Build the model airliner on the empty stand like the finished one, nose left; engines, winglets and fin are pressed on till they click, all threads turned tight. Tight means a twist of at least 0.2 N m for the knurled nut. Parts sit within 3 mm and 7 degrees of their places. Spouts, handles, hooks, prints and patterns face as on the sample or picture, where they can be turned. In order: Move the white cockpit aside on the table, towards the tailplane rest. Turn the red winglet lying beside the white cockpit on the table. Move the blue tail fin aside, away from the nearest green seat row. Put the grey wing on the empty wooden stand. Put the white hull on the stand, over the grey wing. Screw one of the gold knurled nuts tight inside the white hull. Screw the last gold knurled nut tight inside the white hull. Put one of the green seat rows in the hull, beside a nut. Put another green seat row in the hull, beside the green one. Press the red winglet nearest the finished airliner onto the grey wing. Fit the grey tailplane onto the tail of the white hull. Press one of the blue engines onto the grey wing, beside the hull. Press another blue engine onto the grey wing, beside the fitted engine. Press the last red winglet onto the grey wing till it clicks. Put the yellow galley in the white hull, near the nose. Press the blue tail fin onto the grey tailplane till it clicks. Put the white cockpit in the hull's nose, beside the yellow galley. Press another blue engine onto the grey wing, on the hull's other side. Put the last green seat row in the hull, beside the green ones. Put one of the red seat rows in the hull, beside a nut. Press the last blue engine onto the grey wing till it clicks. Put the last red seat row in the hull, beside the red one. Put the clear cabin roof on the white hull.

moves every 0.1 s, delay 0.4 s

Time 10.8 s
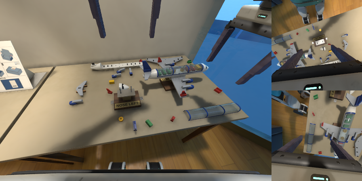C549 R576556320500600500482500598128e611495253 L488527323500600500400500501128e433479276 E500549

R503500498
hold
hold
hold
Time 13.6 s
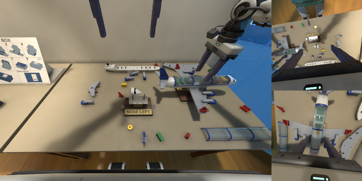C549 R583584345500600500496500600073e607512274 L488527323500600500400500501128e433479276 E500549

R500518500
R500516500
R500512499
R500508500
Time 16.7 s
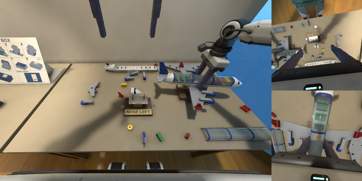C549 R583596345499600499512501599056e608517275 L488527323500600500400500501128e433479276 E500549

hold
hold
R499495499
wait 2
R499498500
R499501500
R499502499
R499501499
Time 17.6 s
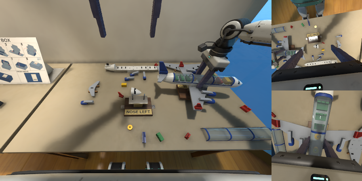C549 R583596345499600500512500599056e609518274 L488527323500600500400500501128e433479276 E500549

R500499499
hold
hold
R499500500500500500510
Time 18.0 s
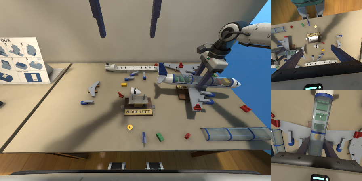C549 R583599345499600500512500599056e609519275 L488527323500600500400500501128e433479276 E500549

R499500500500500500509
hold
hold
hold
hold
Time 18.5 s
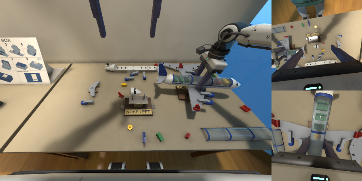C549 R583599345499600500512500599064e609519275 L488527323500600500400500501128e433480276 E500549

hold
hold
hold
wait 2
R501501500
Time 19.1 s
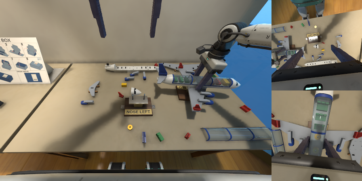C549 R583599345500600500512500599065e609519275 L488527323500600500400500501128e433479276 E500549

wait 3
R500490500 L500509503500506500460
R500478500 L500521508500514500460
R500462500 L500536514500523500460
R500450500e495480496 L501548519500532500460e493519520
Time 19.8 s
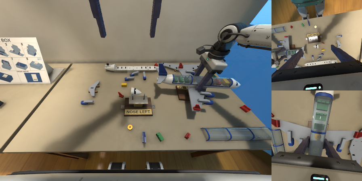C549 R583599345500600500512500599065e609519275 L488527323500600500400500501128e433479276 E500549

R500442500e492476497 L501555521500536500467e494523522
R500442500 L501557521500538500500e495528523
R500448500 L501557522500539500500e497531522
R500457500 L501557523501538499500e499533521
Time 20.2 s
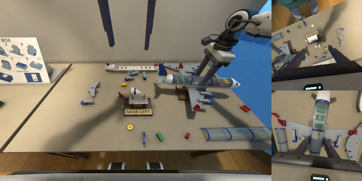C549 R583583345499600501512500599065e608513273 L489542329500600500406500535088e430486283 E500549

R500469500 L502557522501538499500e501534519
R500481500 L501557522501538500500e504535518
R500491500 L501557521501537500500e506535516
L501557519501534500500e508536514
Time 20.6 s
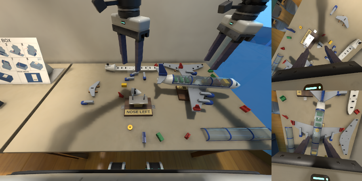C549 R583560345499600500512500599065e604505273 L489568338500600500441500581072e429500293 E500549

L501552514501524500500e507531510
L501544508501514500500
L501531504501507500500
L500519501
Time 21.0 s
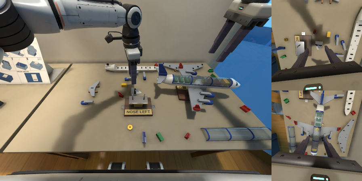C549 R583555345499600500512500599065e602503273 L490593347500600499493500600072e432516300 E500549

L499509501
hold
L500499500
hold
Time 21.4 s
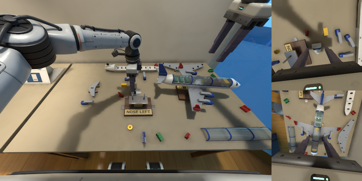C549 R583555345500600500512500599065e602503273 L490608350500600500507500600072e434525302 E500549

hold
hold
L501507499
L501513499
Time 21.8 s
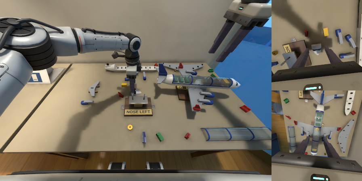C549 R583555345500600500512500599065e602503273 L490609350500600500507500600072e434525302 E500549

L501518499
L500519500
L500517500e502508501
L500514500e501505500
L500510500e501504500
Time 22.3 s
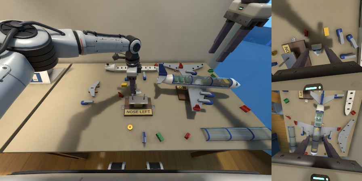C549 R583555345500600500512500599065e602503273 L490613349500600500507500600072e434528303 E500549

L500508500e500504500
R500500500 Le500502500
L500501500
hold
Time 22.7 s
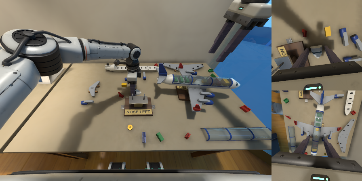C549 R583555345500600500512500599065e602503273 L490620349500600500507500600072e435531303 E500549

L500500500499500500477
hold
hold
hold
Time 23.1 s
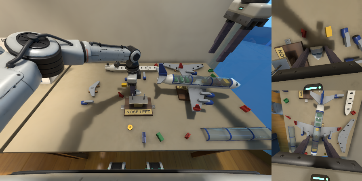C549 R583555345500600500512500599065e602503273 L490621349500600500507500600072e435531303 E500549

hold
hold
hold
hold
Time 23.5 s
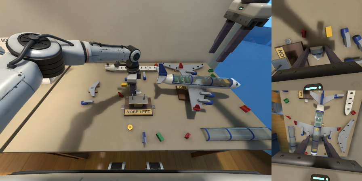C549 R583555345500600500512500599065e602503273 L490621349500600499507501600064e435532303 E500549

L499492500
L495483500
L481477501
L467474503e470480495
L457474504e464480493
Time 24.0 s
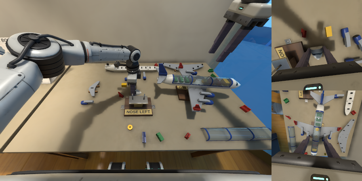C549 R583555345500600500512500599065e602503273 L490620349500600499507501600054e435531303 E500549

L452478504e462485491
L448487504e461493490
L446496504500500500500e463497490
L447505505e466501489
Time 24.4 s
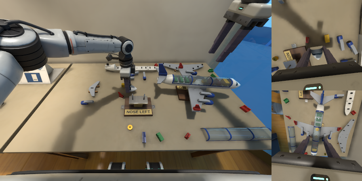C549 R583555345500600500512500599065e602503273 L477609351500600500507500600054e423523301 E500549

L452512505e472507491
L469522502e484511496
L486528501e495513501
L496524501e501511503
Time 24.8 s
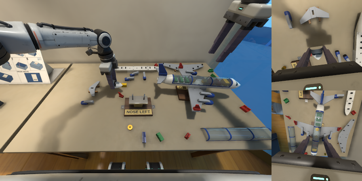C549 R583555345499600500512500599065e602503273 L454607353501600500507500600054e406521297 E500549

L499515500
L501507499
hold
hold
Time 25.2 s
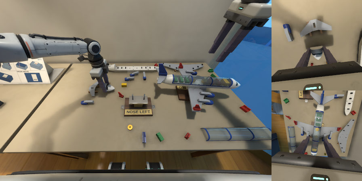C549 R583555345500600500512500599065e602503273 L445617354500600500507500600054e402527296 E500549

hold
L500502501
L500505501
L500506500
L500505500
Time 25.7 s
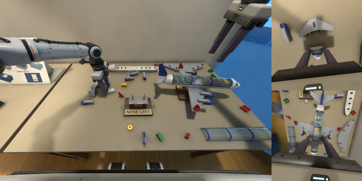C549 R583555345500600500512500599065e602503273 L445619353500600500507500600054e402528296 E500549

L500503500
hold
hold
L500501500500500500510
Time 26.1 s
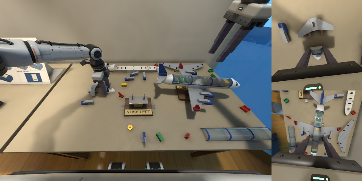C549 R583555345500600500512500599065e602503273 L445621354500600500507500600054e402529297 E500549

hold
hold
hold
hold
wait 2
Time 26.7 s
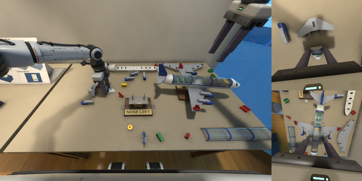C549 R583555345500600500512500599065e602503273 L445622354500600500507500600064e403529297 E500549

hold
L500492500
L502482499500501500500
L511472495500504500500
L522467490500508500467e505480498
L534475484500512500500e512482501
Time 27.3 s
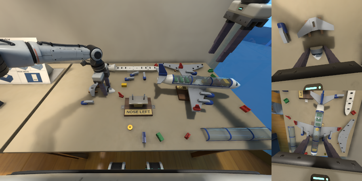C549 R583555345500600500512500599065e602503273 L445622354500600500507500600064e402529297 E500549

L542488479500515500500e517490505
L541497480500514500500e518495506
L534499483500511500500
L524500488499508500500
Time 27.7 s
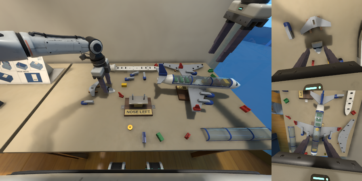C549 R583555345500600500512500599065e602503274 L452609351500600500515499599064e404521296 E500549

L514500493499505499500
L507500497
L502500499500501500500
hold
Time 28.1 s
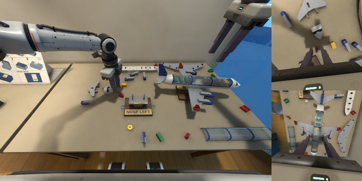C549 R583555345500600500512500599065e602503273 L468607342499600500534500594031e411520298 E500549

hold
L499507500
L499515500
L500520500
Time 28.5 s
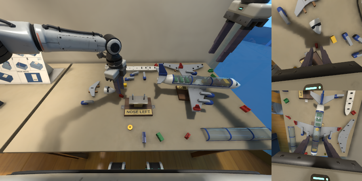C549 R583555345500600500512500599065e602503273 L471607341500600500538500593031e412520298 E500549

L500520500
L500519500e501506501
L500517500
L500512500
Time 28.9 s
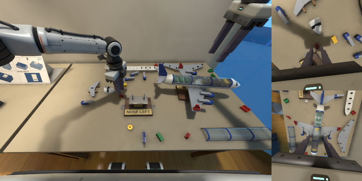C549 R583555345500600500512500599065e602503273 L471612341500600500538500593031e412523299 E500549

L500509500
hold
hold
L500500500500500499469
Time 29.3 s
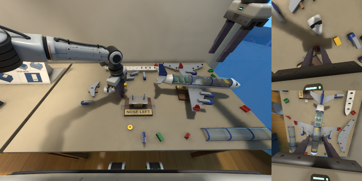C549 R583555345500600500512500599065e602503273 L471620341500600500538501593031e413526300 E500549

hold
hold
hold
hold
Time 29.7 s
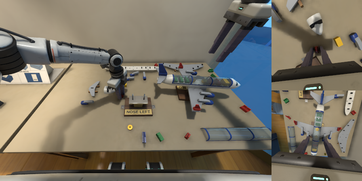C549 R583555345500600500512500599065e602503273 L471621341500600500538500593031e413527300 E500549

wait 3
L500493500500503500500
L499486501500507500500
L498486502500516500500
L498490502500526500500e499496499
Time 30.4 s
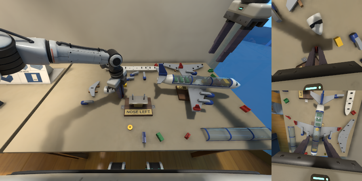C549 R583555345500600500512500599065e602503273 L471621341501600500538500593013e413527300 E500549

L497493503500531500500
L497496503500533500500
L496498503500534500500
L497497503501534500500e498501500
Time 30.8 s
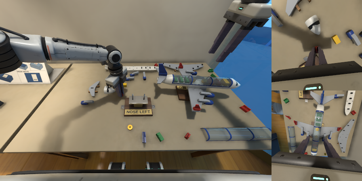C549 R583555345500600500512500599065e602503273 L470616341501600500554500584013e412525300 E500549

L497497502500533500500
L497498502500532500500
L497504503500526500500
L498508502500519500500
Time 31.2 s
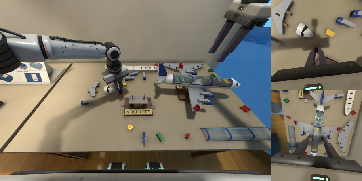C549 R583555345500600500512500599065e602503273 L469614342500600499588500547013e411526299 E500549

L499511501500511500500e502503501
L500511500
L501507500
hold
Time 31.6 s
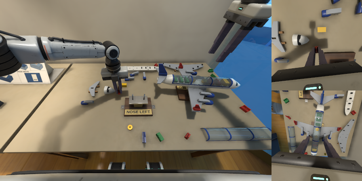C549 R583555345500600500512500599065e602503273 L467615344500600499600500505013e410529300 E500549

L500500500
hold
L500500500
L500503500
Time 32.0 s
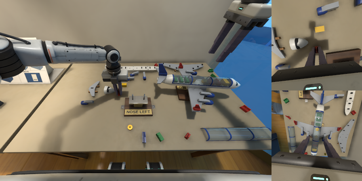C549 R583555345500600500512500599065e602503273 L467619343500600499600500499013e411530300 E500549

L500505500
L500506500
L500506500
L500504500
hold
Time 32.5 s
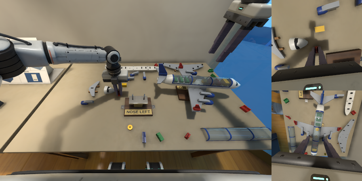C549 R583555345500600500512500599065e602503273 L467620343500600499600500499013e411530300 E500549

hold
L500501500500500500510
hold
hold
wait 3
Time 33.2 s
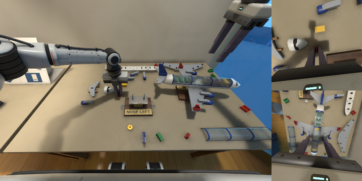C549 R583555345500600500512500599065e602503273 L467621344500600499600500499013e411531300 E500549

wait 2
L500490500
L500478499
L503463495
L506452489500500500510e496473494
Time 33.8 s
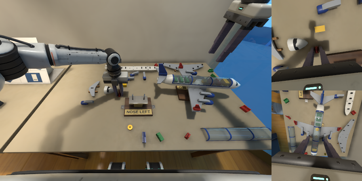C549 R583555345500600500512500599065e602503273 L467622343500600499600500499023e411531300 E500549

L512449478e497469492
L518453468e499472492
L522461461e502475493
L525469456e505478494
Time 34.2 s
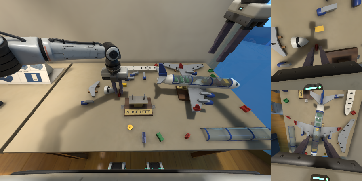C549 R583555345500600500512500599065e602503273 L468610342500600500600500499023e409523298 E500549

L528478451499501500500e509481495
L530487448e514483497
L530499448e518488500
L530509448e522493503
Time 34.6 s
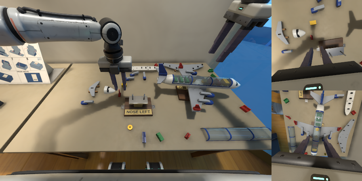C549 R583555345500600500512500599065e602503273 L476590327500600500600500499033e409512295 E500549

L529518450e527498505
L527524453e531501506
L523525459e531503505
L519521466500501499500e528504504
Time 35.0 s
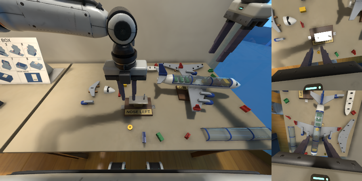C549 R583555345500600500512500599065e602503274 L489586304500600500600500498033e417505295 E500549

L514515477e520503502
L509509485
L504504493
hold
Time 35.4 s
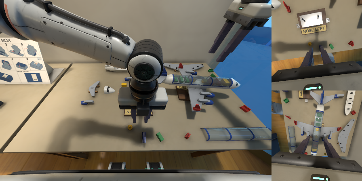C549 R583555345500600500512500599065e602503273 L500596284500600500600500498033e431506296 E500549

hold
hold
L499508500
L499517500
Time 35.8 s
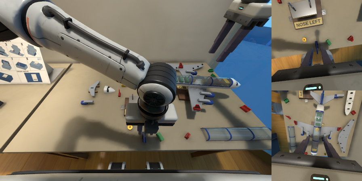C549 R583555345500600500512500599065e602503273 L503600279500600501600500497033e435506296 E500549

L500522500
L500523500
L500523500500500500500e508509503
L500523500e508509503
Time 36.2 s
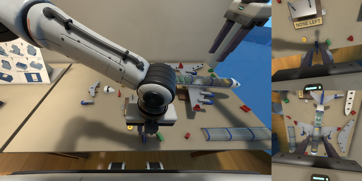C549 R583555345500600500512500599065e602503274 L503602279500600500600500497033e435508297 E500549

L500522500e507510503
L500519500
L500515500
L500510500
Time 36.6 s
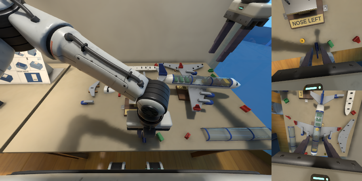C549 R583555345500600500512500599065e602503273 L503612279500600500600500497033e439513299 E500549

L500505500
hold
hold
L500500500500500500467
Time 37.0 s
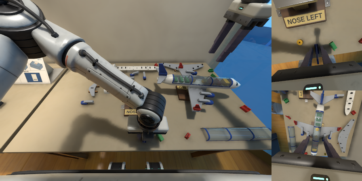C549 R583555345500600500512500599065e602503273 L503620278500600500600500497033e441517300 E500549

hold
hold
hold
hold
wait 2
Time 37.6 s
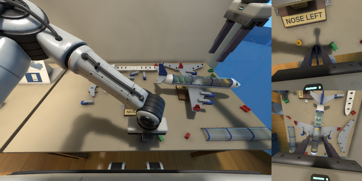C549 R583555345500600500512500599065e602503273 L503621278500600500600500497030e441517300 E500549

hold
L499491501
L496482502
L484479508
L470480516
L458488523e452491494
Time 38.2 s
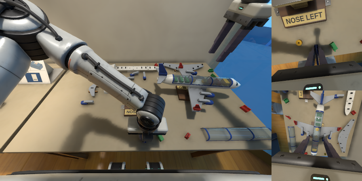C549 R583555345500600500512500599065e602503273 L503621278500600500600500497015e440516300 E500549

L452498526e449495491
L451503527
L453504526
L461507521
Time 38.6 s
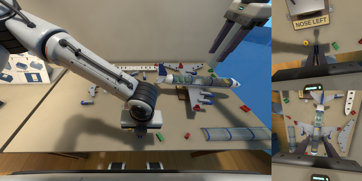C549 R583555345499600500512500599065e602503273 L494612284501600500600499497015e424512298 E500549

L472511515
L485513508
L496512502
L500507500
